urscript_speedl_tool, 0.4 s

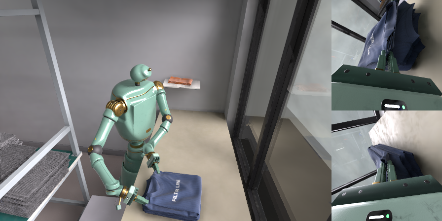R -108 992 748, 90 42 -15, -41 91 8, 7. L -48 999 984, 37 28 -89, -46 88 9, 8. Base. Camera 1877, 0 47 88, 100 -1 0

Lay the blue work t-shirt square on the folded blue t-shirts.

speedl(in_tool([-0.001, -0.002, 0.002, 0.01, 0.00, 0.00]), a=5) # right
rq_move(240) # right
speedl(in_tool([-0.002, -0.003, 0.001, 0.00, 0.00, 0.00]), a=5) # left
rq_move(238) # left
set_base([0.000, 0.000, 0.000])
